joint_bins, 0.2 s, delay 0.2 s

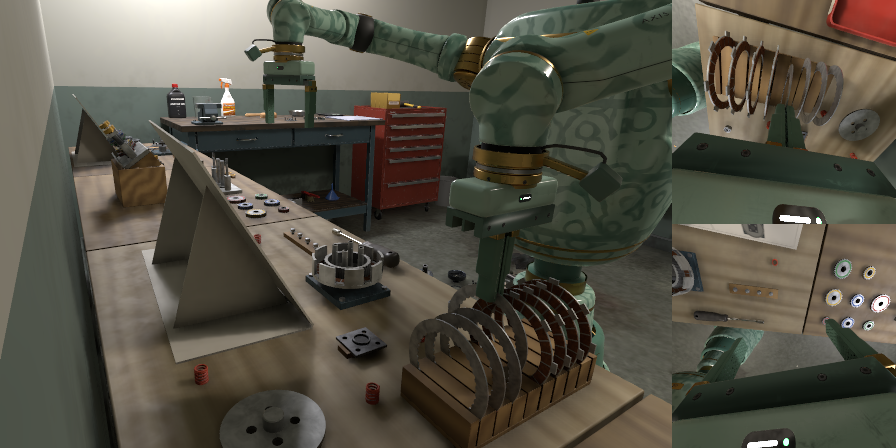R joints 124 58 -113 92 -112 109 -25, 501 -366 261, 0 -1 -100, 36 -93 1, 110. L joints 110 38 -118 86 125 -84 -20, 542 246 133, 0 0 -100, 100 2 0, 1. Torso joints 330. Base. Camera 907 526 342, -49 -82 -31, -86 51 2

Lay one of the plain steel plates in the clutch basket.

128 128 128 128 128 128 128 255 138 130 132 158 102 150 142 0 128 128 128 128
